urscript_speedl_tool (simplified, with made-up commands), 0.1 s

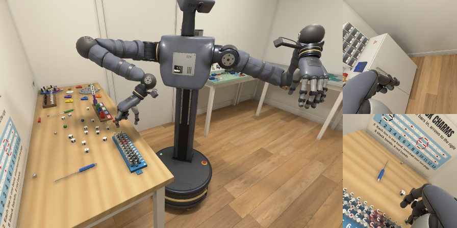R -195 410 668, -8 100 -5, -85 -10 -52, 47, tips 15 4 124, 15 89 124, 6 44 74, -10 40 66, -21 39 59. L 448 210 547, 0 100 0, 25 0 97, 96, tips 15 12 123, 21 -106 124, 4 -106 125, -13 -107 122, -28 -104 102. Base. Camera 530, 1 47 89, 100 -3 0

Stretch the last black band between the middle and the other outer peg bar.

right: speedl(in_tool([-0.005, 0.000, -0.003, 0.00, 0.00, 0.00]), a=5)
right: rq_move(130)
right: set_thumb([0.000, 0.000, 0.000])
right: set_index([0.000, 0.000, 0.000])
right: set_middle([0.000, 0.000, 0.000])
right: set_ring([0.000, 0.000, 0.000])
right: set_little([0.000, 0.000, 0.000])
left: speedl(in_tool([0.000, 0.000, 0.000, 0.00, 0.00, 0.00]), a=5)
left: rq_move(0)
left: set_thumb([0.000, 0.000, 0.000])
left: set_index([0.000, 0.000, 0.000])
left: set_middle([0.000, 0.000, 0.000])
left: set_ring([0.000, 0.000, 0.000])
left: set_little([0.000, 0.000, 0.000])
set_base([0.000, 0.000, 0.00])
